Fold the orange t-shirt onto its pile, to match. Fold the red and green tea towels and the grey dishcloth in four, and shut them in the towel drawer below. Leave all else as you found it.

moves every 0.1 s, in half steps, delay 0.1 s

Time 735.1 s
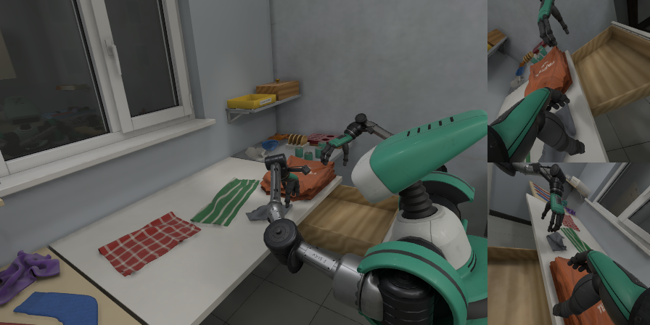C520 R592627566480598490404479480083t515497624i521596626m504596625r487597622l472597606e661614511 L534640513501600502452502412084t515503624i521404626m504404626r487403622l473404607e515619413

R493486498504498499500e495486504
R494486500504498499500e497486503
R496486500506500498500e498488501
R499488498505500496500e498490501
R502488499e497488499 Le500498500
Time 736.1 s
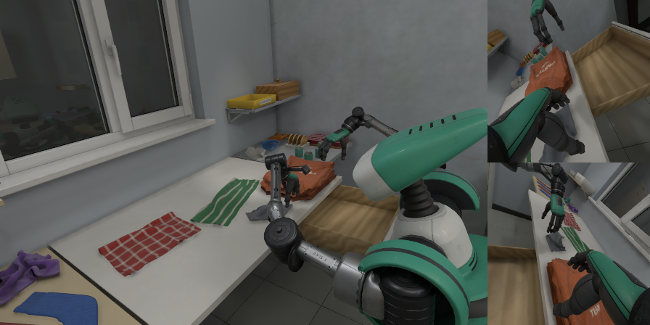C520 R591621566484599495404483478083t515497624i521596626m504596625r487597622l472597606e660609511 L534640512501600502452502412084t515503624i521404626m504404626r487403622l473404607e515619412

R500498500502500499500
hold
hold
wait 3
R499498496
R494498496
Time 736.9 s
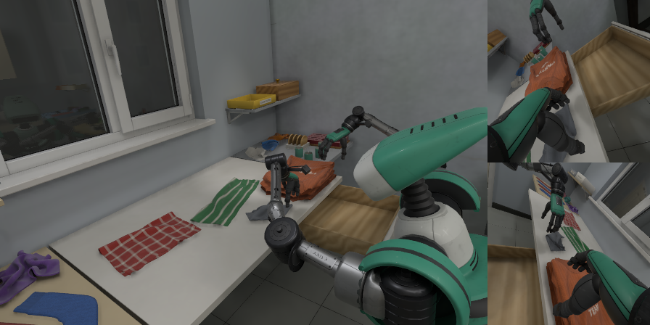C520 R591621566484599496404484478083t515497624i521596626m504596625r487597622l472597606e660609511 L535640512501600502452502412084t515503624i521404626m504404626r487403622l473404607e515619412

R492498495
hold
hold
hold
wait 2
R502496499
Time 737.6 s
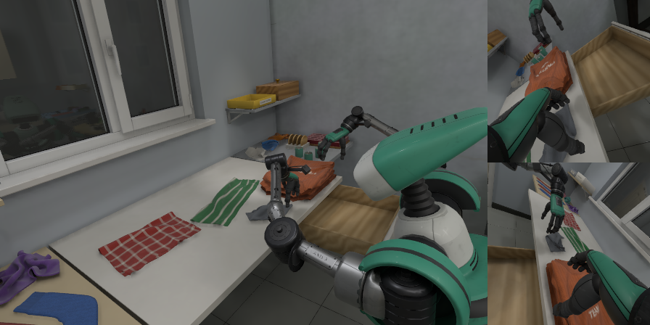C520 R589621565484599496404484478083t515497624i521596626m504596625r487597622l472597606e660609511 L535640512501600502452502412084t515503624i521404626m504404626r487403622l473404607e515619412

R507494502502502499500
R510492503
R514490503502504499500
R517488504502504499500
R519488505502504499500e510490494 Le499500498
